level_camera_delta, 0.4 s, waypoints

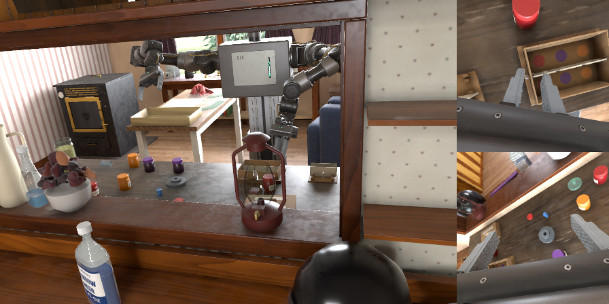R -395 363 1723, -4 58 -81, -86 39 33, 110. L 157 637 1537, -27 91 -30, -73 0 68, 26. Camera 753, -4 37 93, 100 10 0

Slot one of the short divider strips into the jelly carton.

R500500500 L535501490500446500500
